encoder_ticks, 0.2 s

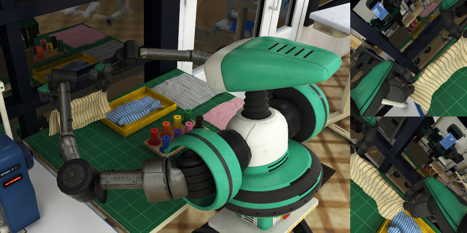R joints 107 8 -88 62 -118 63 -135, 688 59 999, 14 0 -99, 96 26 13, 0, tips 15 41 123, 23 54 125, 6 54 124, -10 43 56, -22 42 51. L joints 78 43 -46 85 53 -74 19, 678 249 1000, 13 1 -99, -98 16 -13, 0, tips 17 -40 123, 24 -54 125, 6 -54 124, -10 -43 56, -22 -42 51. Torso joints 199. Base. Camera -402 762 1764, 58 -58 -57, -69 -73 4
3262,2138,1047,2759,710,2766,518,0,15,41,123,23,54,125,6,54,124,-10,43,56,-22,42,51,2940,2541,1527,3011,2652,1201,2266,0,17,-40,123,24,-54,125,6,-54,124,-10,-43,56,-22,-42,51,199,0,0,2048

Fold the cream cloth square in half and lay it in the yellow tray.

3262,2138,1047,2759,710,2766,518,0,17,59,116,21,45,122,6,46,121,-11,42,56,-22,42,51,2940,2542,1527,3012,2652,1201,2266,0,17,-56,116,22,-44,121,5,-46,120,-10,-44,56,-21,-41,51,199,0,0,2048
